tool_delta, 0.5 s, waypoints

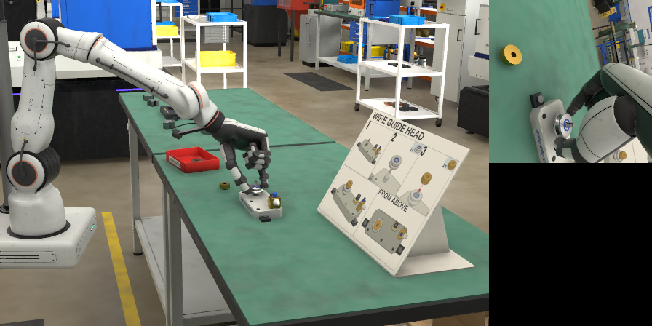R 32 569 1784, 37 86 -34, 68 0 73, 27, tips 21 32 176, 21 98 178, 9 63 91, -15 60 81, -31 58 73. Base. Camera 620, 0 27 96, 100 0 0

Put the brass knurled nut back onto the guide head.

R494500490500500500504t500499500i500505500m500499512r500498511l501497511 B500500500
